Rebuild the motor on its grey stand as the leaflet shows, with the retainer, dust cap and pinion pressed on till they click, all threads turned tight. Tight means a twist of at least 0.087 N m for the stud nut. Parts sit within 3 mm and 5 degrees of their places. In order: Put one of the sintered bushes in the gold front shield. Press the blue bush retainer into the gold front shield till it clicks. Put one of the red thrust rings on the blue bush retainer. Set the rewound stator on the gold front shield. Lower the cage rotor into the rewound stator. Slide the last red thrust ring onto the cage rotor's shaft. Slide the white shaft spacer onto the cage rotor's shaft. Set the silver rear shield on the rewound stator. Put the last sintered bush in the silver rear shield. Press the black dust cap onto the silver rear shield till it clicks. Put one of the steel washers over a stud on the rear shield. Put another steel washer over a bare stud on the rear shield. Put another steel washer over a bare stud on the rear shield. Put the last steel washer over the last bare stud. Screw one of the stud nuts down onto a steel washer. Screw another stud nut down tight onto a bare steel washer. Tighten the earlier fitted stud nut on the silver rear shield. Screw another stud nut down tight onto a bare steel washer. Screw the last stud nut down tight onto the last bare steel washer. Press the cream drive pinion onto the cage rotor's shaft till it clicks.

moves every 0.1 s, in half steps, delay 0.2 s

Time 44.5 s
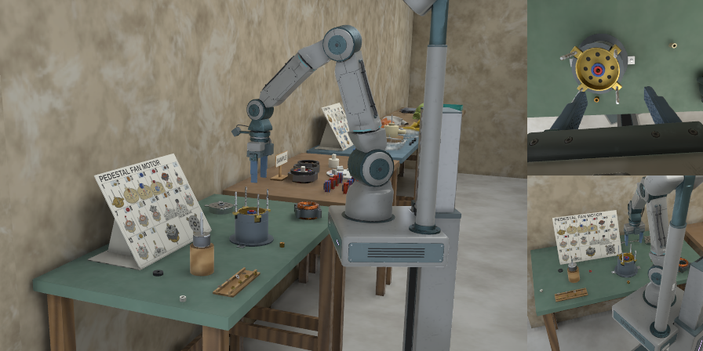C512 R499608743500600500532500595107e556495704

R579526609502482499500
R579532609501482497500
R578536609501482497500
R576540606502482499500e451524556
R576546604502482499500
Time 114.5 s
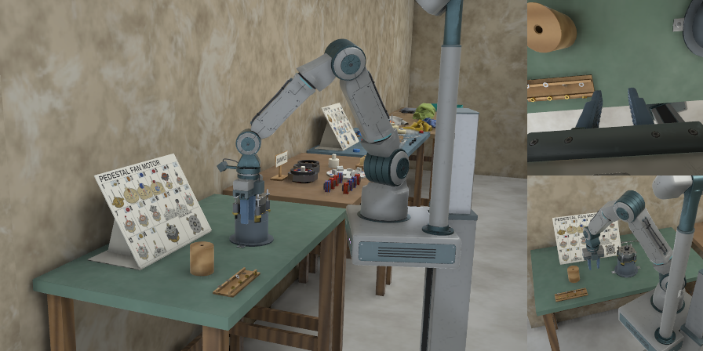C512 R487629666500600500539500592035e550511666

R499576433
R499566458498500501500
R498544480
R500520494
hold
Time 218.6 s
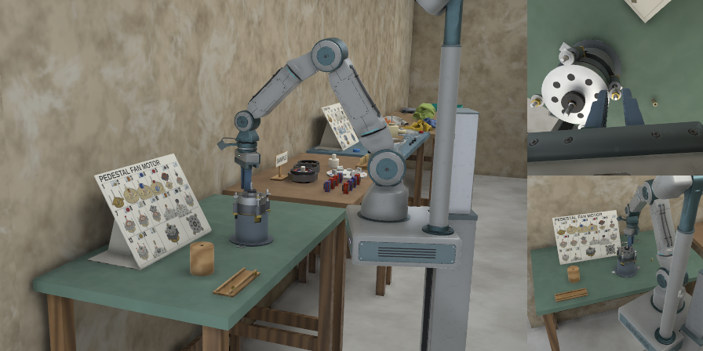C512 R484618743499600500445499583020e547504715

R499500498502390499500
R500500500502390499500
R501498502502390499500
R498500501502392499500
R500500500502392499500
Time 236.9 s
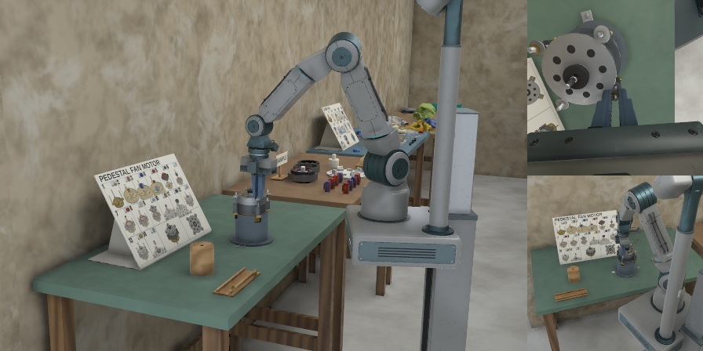C512 R494619718500600500587500451009e554502687

R500500500
hold
R502486499
R500460500
R496452476500490500500
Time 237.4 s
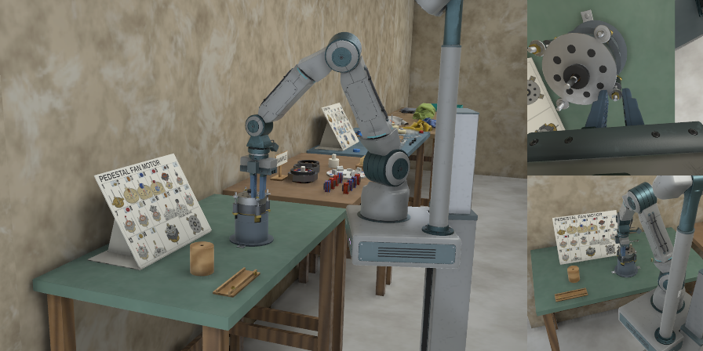C512 R494618718500600500587500451019e554502687

R491468434500468500500
R485494396500450500500e515500474
R482510380500444500500
R483520375500442500500
R483524375500440500500
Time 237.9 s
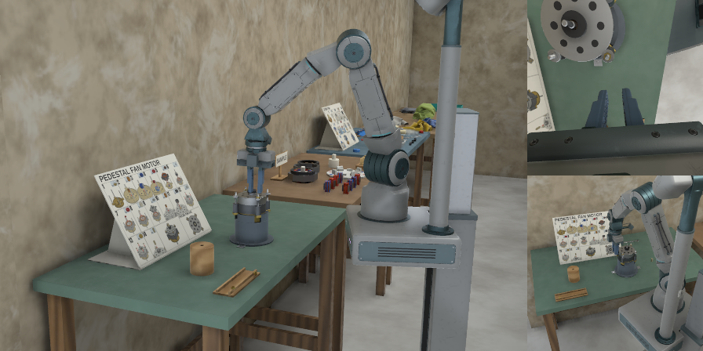C512 R491612699500600500598500479019e560500683

R483528375500440500500
R483532375500440500500
R483534375500442500500
R483536377500442500500
R484538379498442501500
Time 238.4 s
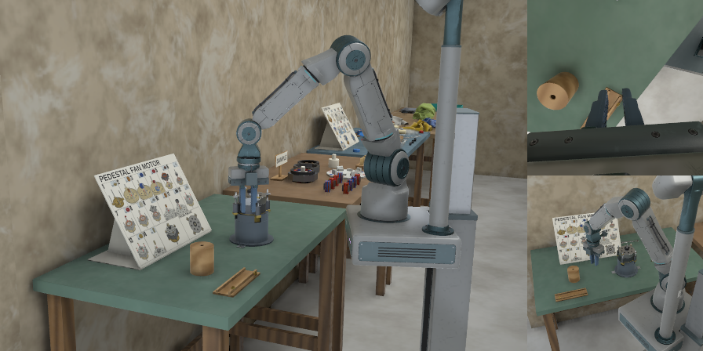C512 R486620666500600501594500533019e555506672

R483540382498442501500
R483544382500444500500
R483550383500444500500
R485556389498448501500
R487562401498452501500
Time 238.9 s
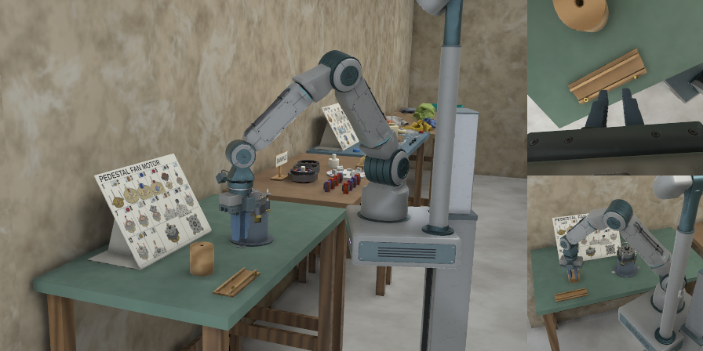C512 R481631635500600501564499577019e546518658

R489562421498462501500
R492558450498476501500
R494540477500488500500
R498518492
hold
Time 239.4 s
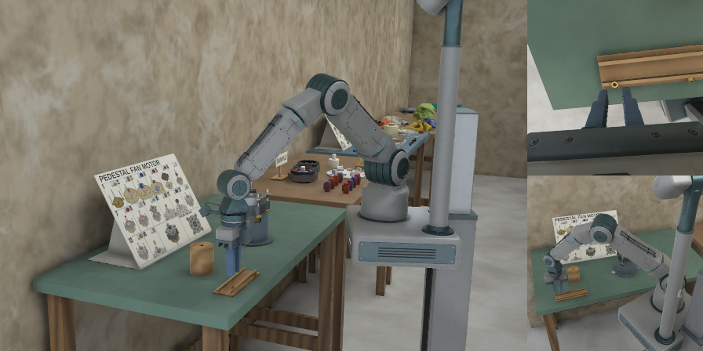C512 R479646617501600500539499592019e538531649

hold
hold
hold
R501518504e499508492
R502534506
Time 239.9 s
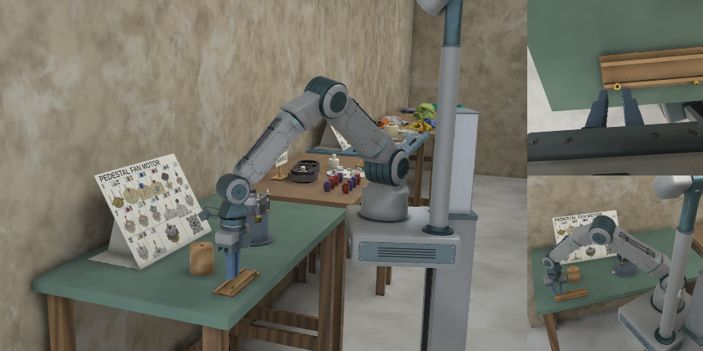C512 R478646617501600500539500592019e538532649

R502540506
R499534504498500501500
R499518503
R500506500
hold
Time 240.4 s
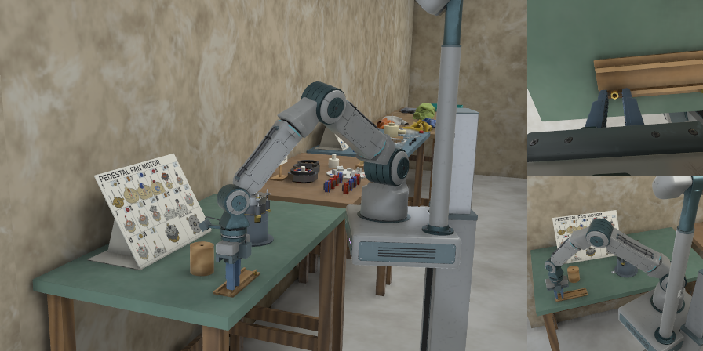C512 R479654618500600500539500592019e536535647

hold
R500500500500500500490
hold
hold
R498500501500500500497
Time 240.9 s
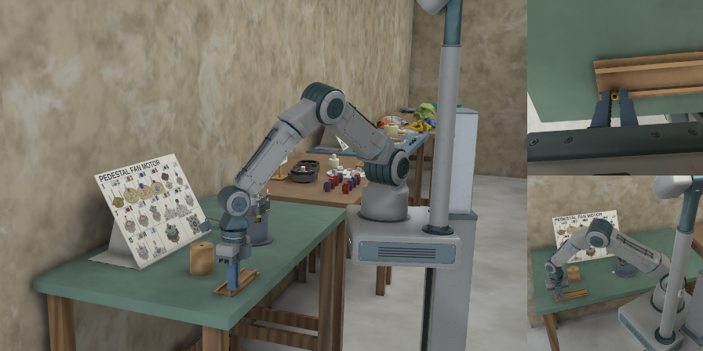C512 R479654618500600500539500592010e536536647

hold
R501500502
hold
hold
hold
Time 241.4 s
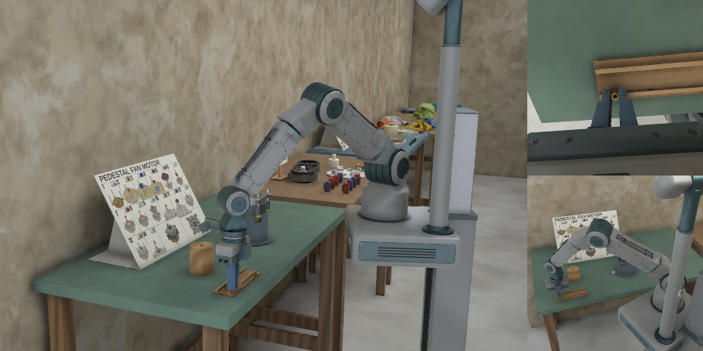C512 R479654618500600500539500592009e536535647

R500486500
R501470502500498500500
R502442520500486500500
R508422544501472502500
R515416577500454500500
R520424601502436499500
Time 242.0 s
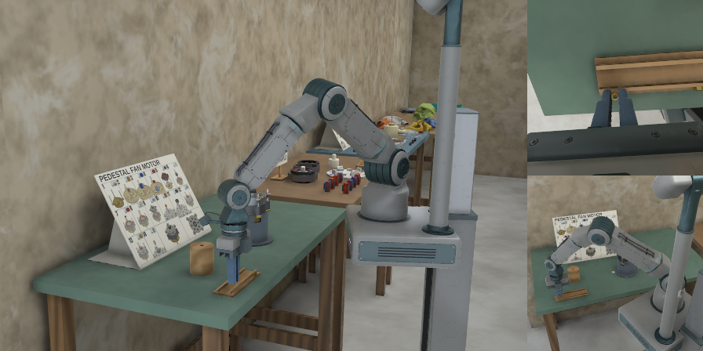C512 R479646621500600500532500595009e539527652

R519434618502426499500
R523442623502422499500
R522448627502418499500
R522452627502416499500
R523456629502416499500
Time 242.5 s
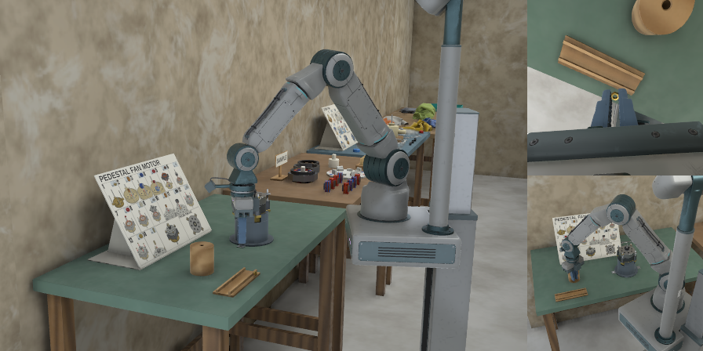C512 R485628648500600500472500596009e546509677

R526460630502416499500
R526464630502416499500
R524466631502416499500
R524468631502416499500
R524472633502414499500
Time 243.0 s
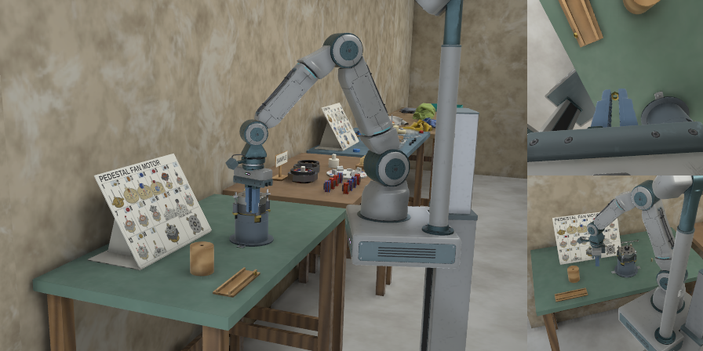C512 R492617682500600500413500549009e557499698

R524474633502412499500
R524478633502414499500
R526482630502416499500
R525488622504420499500
R519498597502434499500
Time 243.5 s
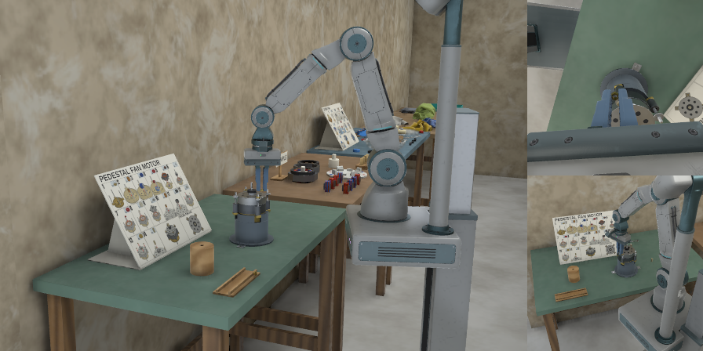C512 R499610717500600499403500474009e567496709

R512506570502454499500
R506508538503476501500
hold
R500500500500498500500
hold
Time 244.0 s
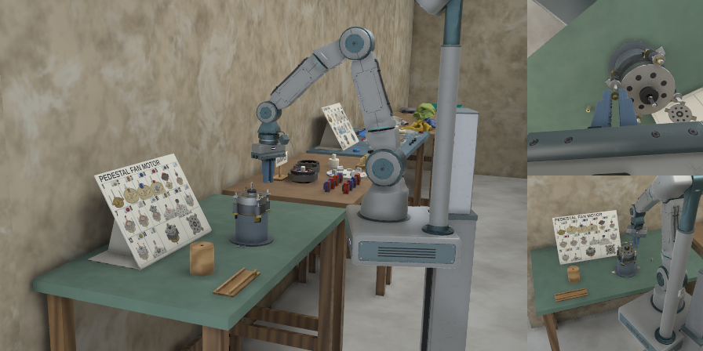C512 R503610736500600500424500436009e567496714

hold
R498512501
R496524501e480506498
R496526501
R497520499
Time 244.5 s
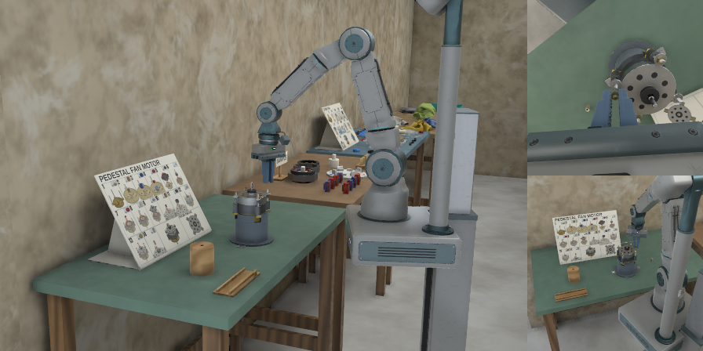C512 R502612736500600500424500435009e565497714

R502516499
R500516500
R500514500
R500512500
hold
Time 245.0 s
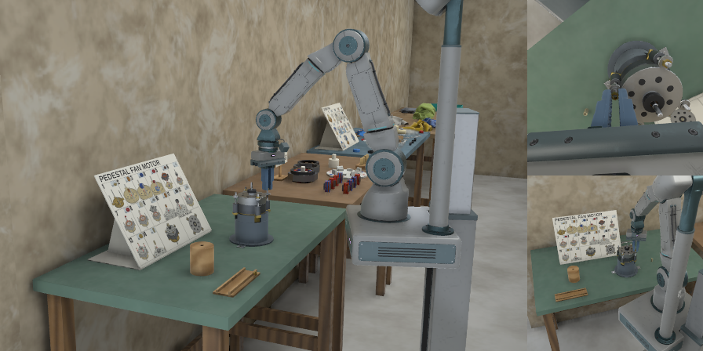C512 R502617736500600500424500435009e562498714

hold
R498502501500506500500
R498502501500540500500
R500502500501574502500
R500502500501592502500
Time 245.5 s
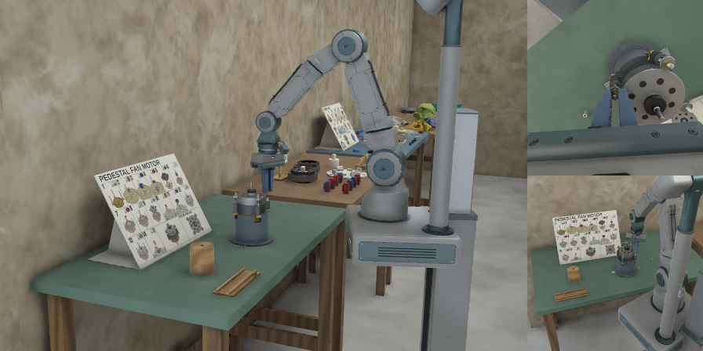C512 R502618736500600500421500439009e561498714

R500502500500596500500
R500502500498598501500
R500502500498598501500
R500502500498596501500
R500502500500596500500
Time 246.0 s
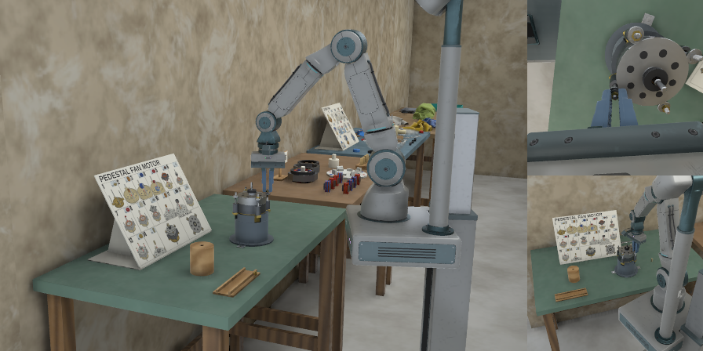C512 R502618736500600500402500518009e561498711

R500502500500596500500
R500502500498596501500
R500502500498596501500
R500502500498596501500
R500502500500596500500
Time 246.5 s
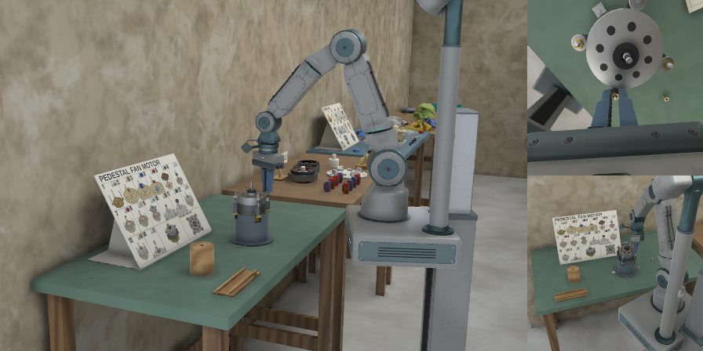C512 R502618736500600500450500587009e560498709

R500502500500598500500
R500502500498598501500
R500502500498596501500
R500502500500596500500
R500502500500596500500
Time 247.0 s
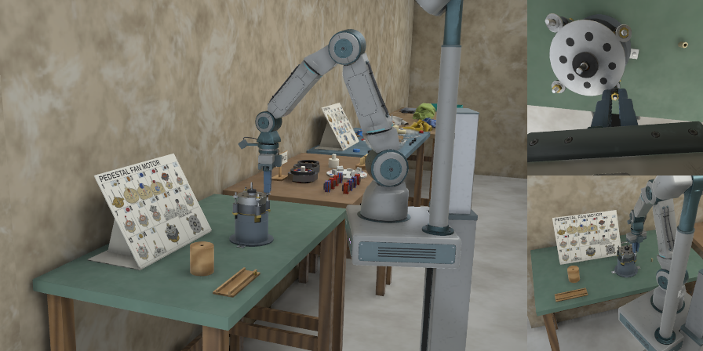C512 R502618736500600500535500594009e558499706

R500502500498596501500
R500502500498596501500
R500502500500598500500
R500502500500598500500
R500502500499596503500
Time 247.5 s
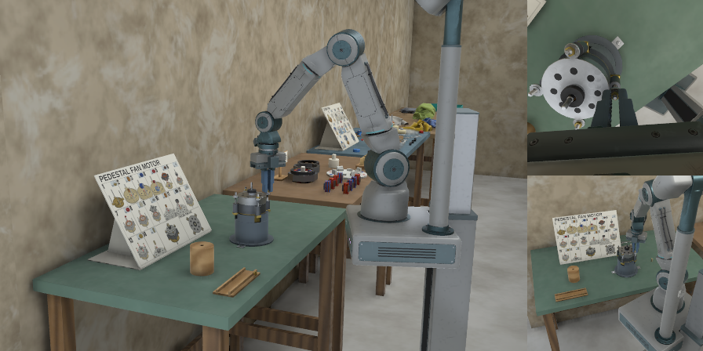C512 R502618736500600500594500533009e557499702

R500502500499596503500
R500502500500596500500
R500502500500596500500
R500502500500596500500
R500502500498596501500
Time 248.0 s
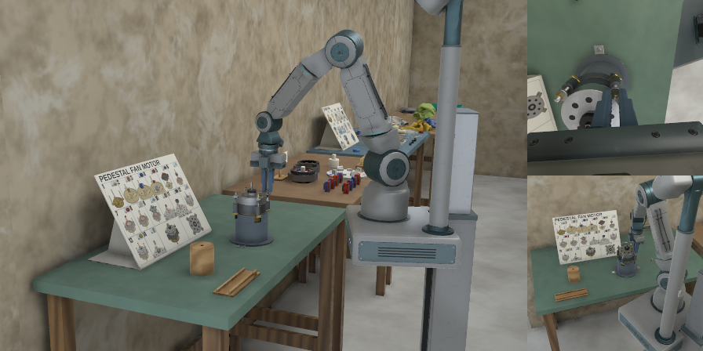C512 R502618736500600500586500449009e555500696

R500502500498596501500
R500502500500588500500
R500502500500554500500
R500502500500520500500
hold
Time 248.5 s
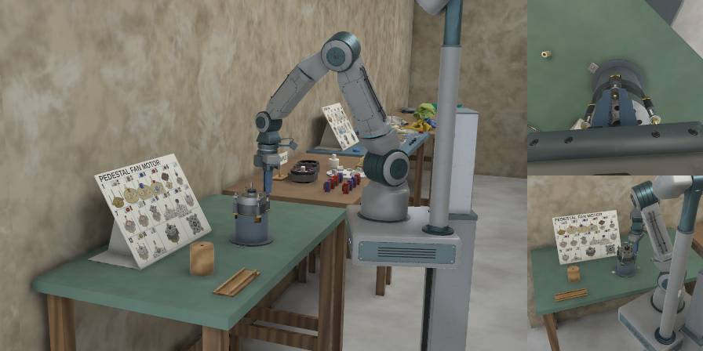C512 R502618736500600500521500402009e552502690

hold
R500502500500500500510
hold
hold
hold
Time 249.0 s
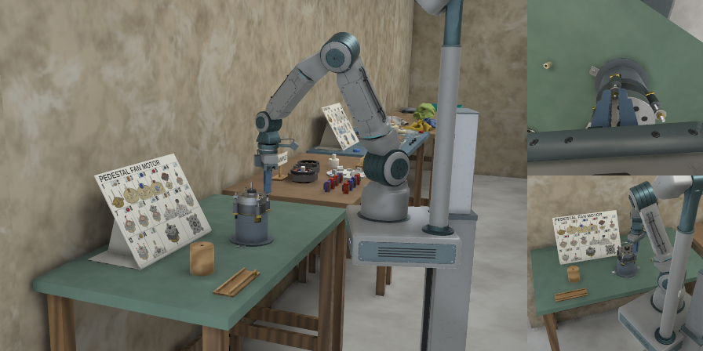C512 R502618736500600500517500402019e551503690

R500500500500488500500
R500500500500450500500
R500500500500412500500
R501498502500394500500
R500498500502390499500
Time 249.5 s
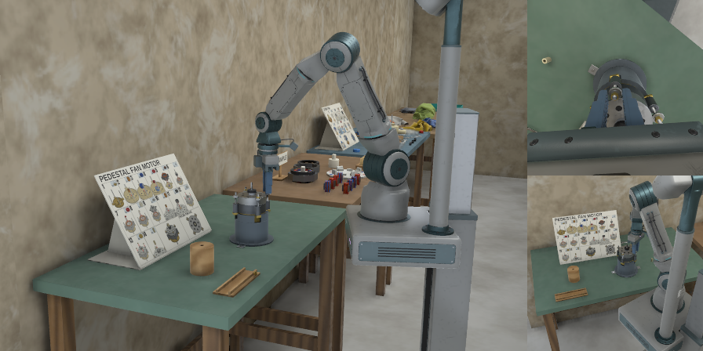C512 R502618736500600500540500409019e553501693

R500500500502390499500
R500500500500390500500
R500500500500390500500
R500498500500392500500
R500500500501392497500
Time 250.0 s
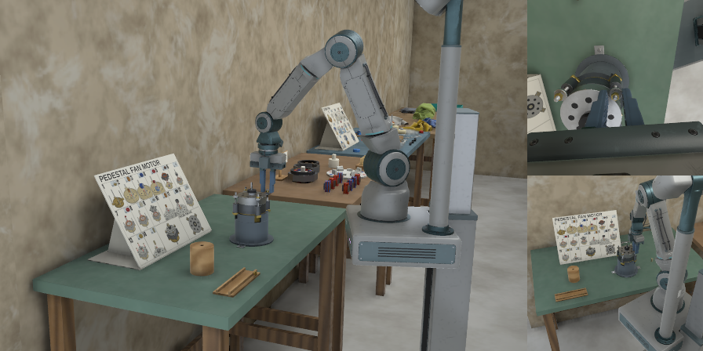C512 R502618736500600500599500485019e556499701

R500500500502390499500
R500500500500390500500
R500498500500390500500
R500500500502390499500
R500500500502390499500
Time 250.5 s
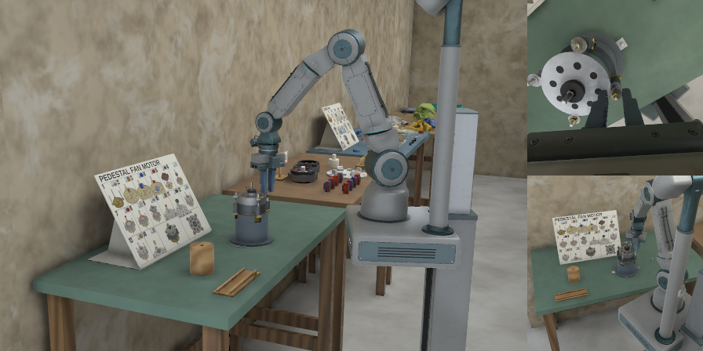C512 R502618736500600500566500575019e559499706

R500500500501390497500
R501500502501390497500
R500500500500390500500
R500500500500392500500
R500498500500392500500
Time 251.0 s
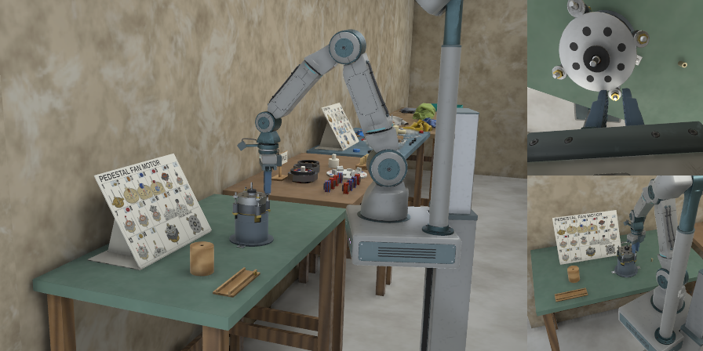C512 R502618736501600500471500596019e560498710

R500500500502390499500
R500500500502390499500
R500500500500390500500e502500506
R498498501500390500500
R500500500500390500500
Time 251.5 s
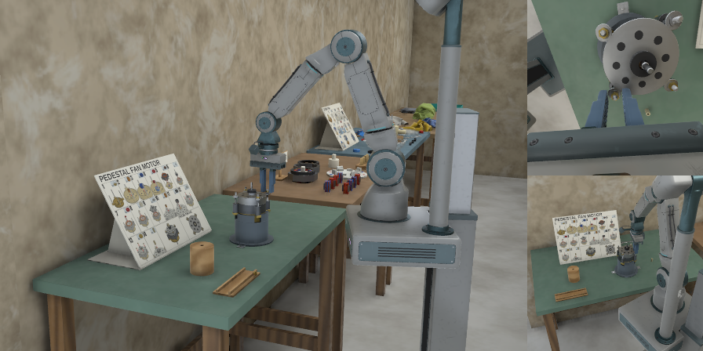C512 R502618736500600500404500527019e561498713

R501500502502390499500
R501500502502400499500
R500500500500440500500
R499500498500478500500
hold
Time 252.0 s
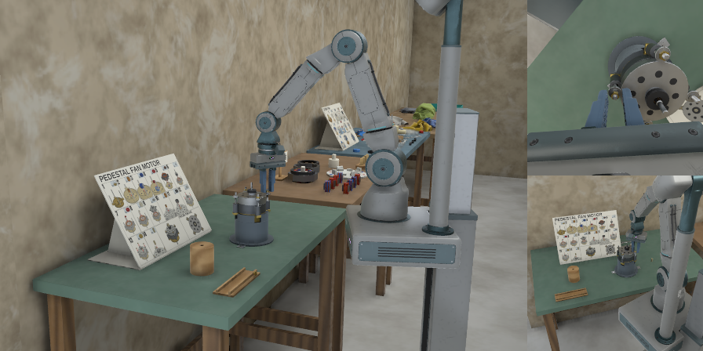C512 R502618736500600500422500438019e562498716

hold
R500500500500502500489
hold
hold
hold
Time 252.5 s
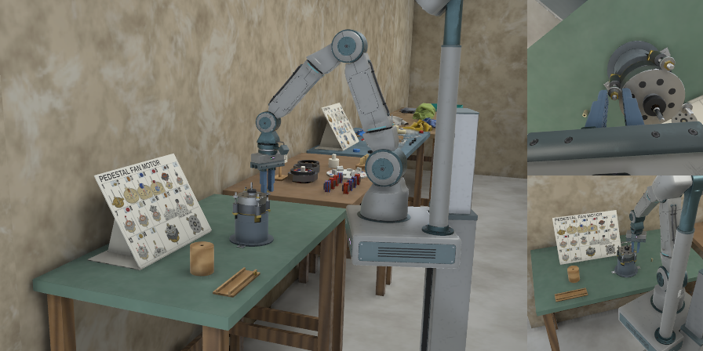C512 R502618736500600500424501435009e562498716

R500500500500510500500
R500500500498548501500
R500500500498588501500
R500500500501606502500
R500500500501610502500
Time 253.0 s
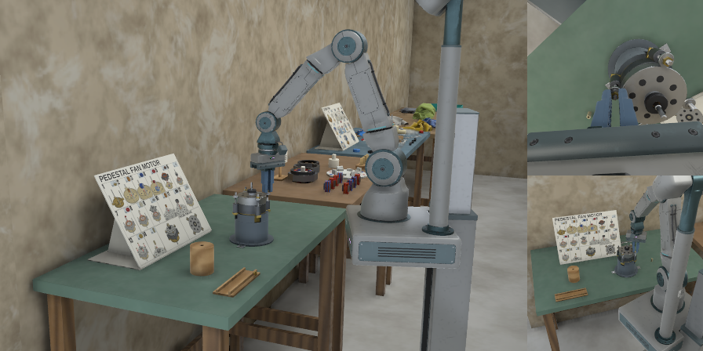C512 R502618736500600500411500455010e562498715

R500500500500610500500
R500500500498610501500
R500500500498610501500
R500500500500610500500
R498500501500610500500
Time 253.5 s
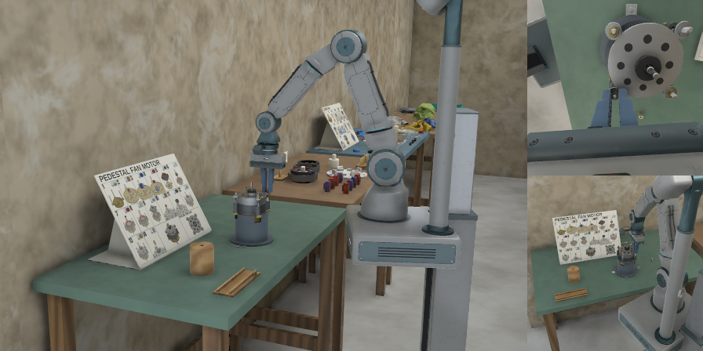C512 R502618736500600500414500551010e561498712

R498500501501610502500
R498500501501610502500
R498500501501610502500
R498500501499610503500
R498500501499610503500e491502480
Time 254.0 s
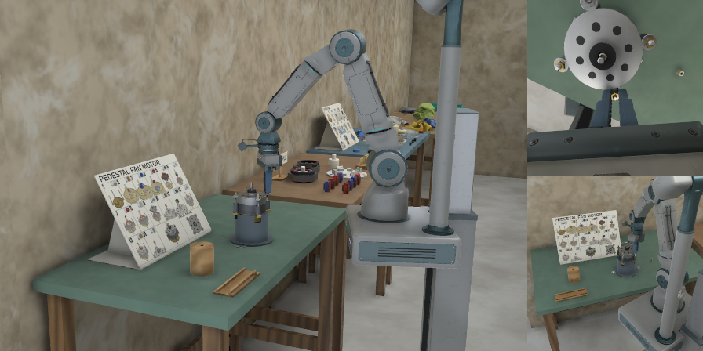C512 R502618736501600501497499600010e559498708

R498500501500610500500
R498500501500610500500
R498500501501610502500
R500500500501610502500
R500500500499610503500
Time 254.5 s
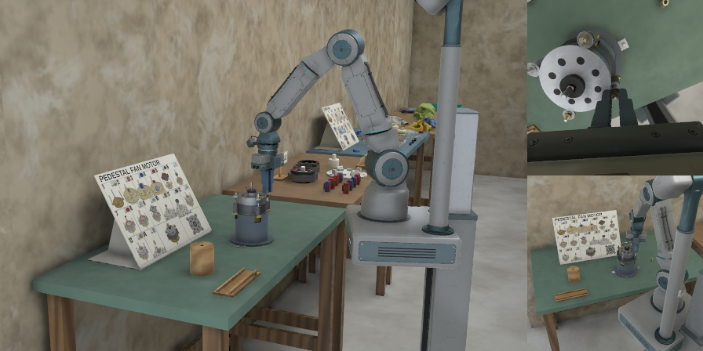C512 R502618736501600500583499556010e557499703

R500500500499610503500
R500500500500610500500
R500500500500610500500
R500500500501608502500
R500500500501608502500
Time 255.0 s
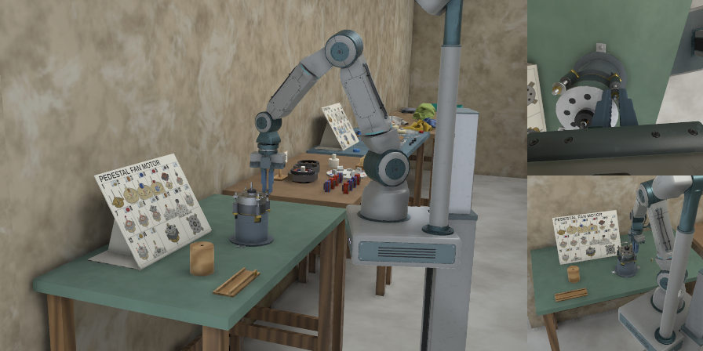C512 R502618736501600500591499459010e555500698

R500500500500610500500e484512463
R500500500500600500500
R500500500501560502500
R500500500501522502500
hold
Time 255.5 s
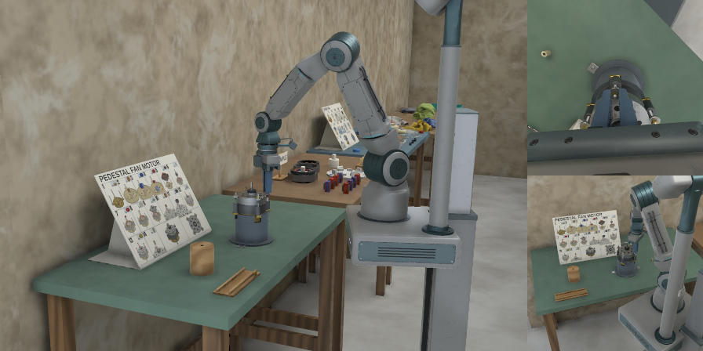C512 R502618736501600500521500402010e551503690

hold
R500500500500498500510
hold
hold
hold
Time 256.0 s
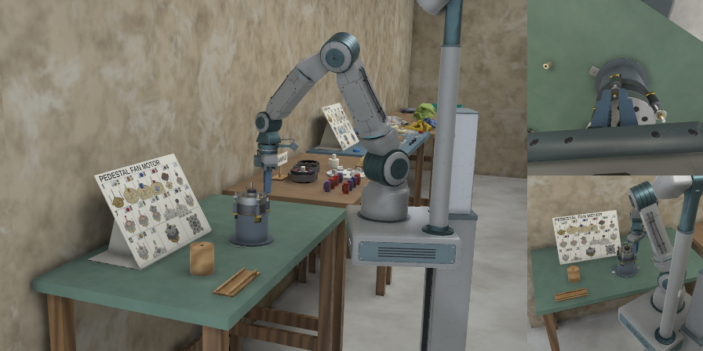C512 R502618736500600500518500402020e552503690

R500500500500490500500
R500500500499452498500
R501500502499412498500
R501500502500392500500
R500500500500390500500
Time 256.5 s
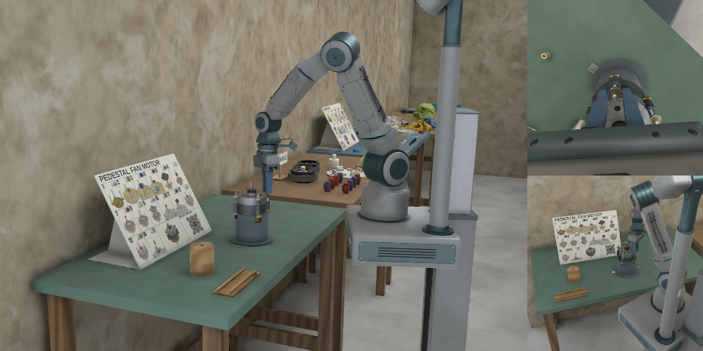C512 R502618736501600500549499413020e553502693

R502500499500390500500
R500500500500390500500
R500500500502390499500
R500498500501392497500
R500498500499392498500
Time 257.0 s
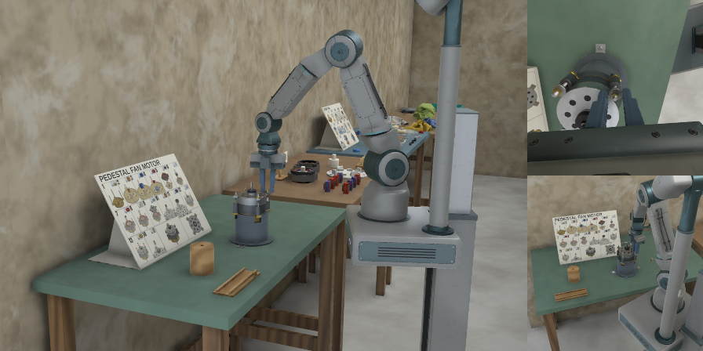C512 R502618736500600500600500495020e556500701

R500500500499390498500
R500500500500390500500
R500500500500390500500
R500500500500390500500
R501500502502390499500
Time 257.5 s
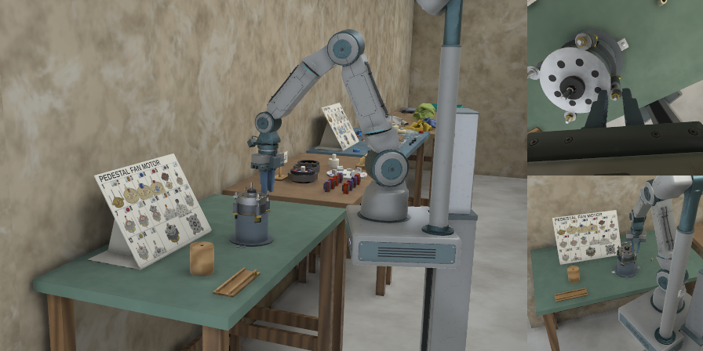C512 R502618736500600500558500582020e558499706

R500500500502390499500
R500500500499390498500
R500500500499390498500
R498500501500392500500
R500500500502390499500
